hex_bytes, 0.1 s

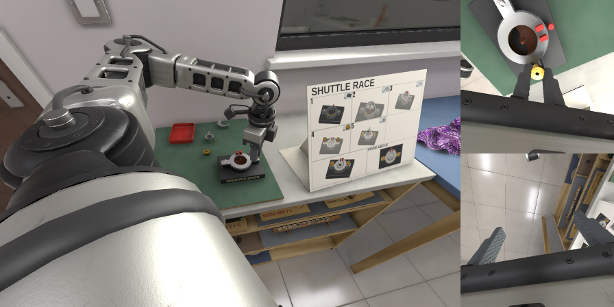R 299 78 -24, 0 100 0, -57 0 82, 110. L 79 377 379, 0 100 0, 48 0 88, 19. Base. Head 55 45. Camera 450, 0 70 71, 100 0 0

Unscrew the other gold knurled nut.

800800800800800800000800800800804801A80B95800800800800800
